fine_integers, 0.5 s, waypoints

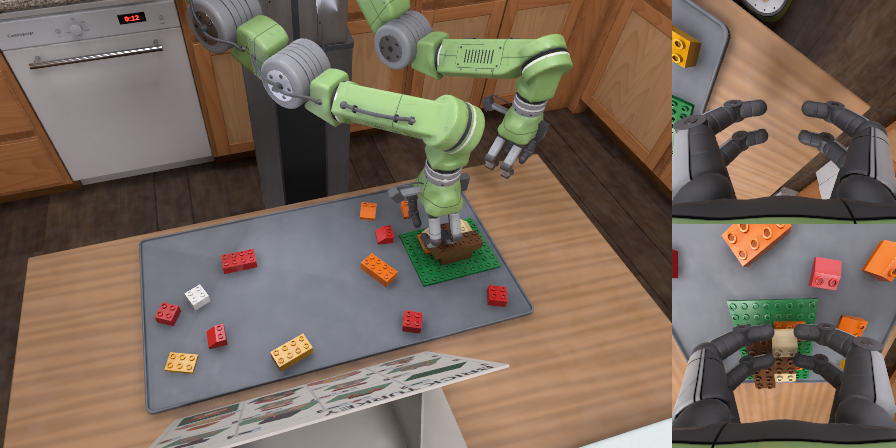R 481 162 62, 0 0 -100, -100 -8 0, 18, tips 18 -17 131, 18 18 130, -18 18 130, -18 -19 131. L 333 388 54, 0 0 -100, -58 82 0, 33, tips 18 25 130, 18 -25 130, -18 -25 131, -18 25 130. Base. Camera 1042 -136 806, -63 13 -76, 20 98 0
48050,16224,6205,-23104,21246,26,1844,1837,-1676,13082,1842,1768,13035,-1842,1752,13031,-1842,-1890,13097,33309,38800,5427,9545,-29917,14,3349,1845,2462,13017,1842,-2487,13006,-1842,-2531,13064,-1842,2462,13007,0,0,0

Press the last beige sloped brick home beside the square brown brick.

48019,16188,5522,-23116,21272,37,1021,1837,-1327,12851,1842,933,12788,-1842,918,12784,-1842,-1043,12813,33277,38783,5446,9546,-29918,16,3364,1846,2455,13017,1842,-2515,13017,-1842,-2497,12990,-1842,2488,13018,16,15,4
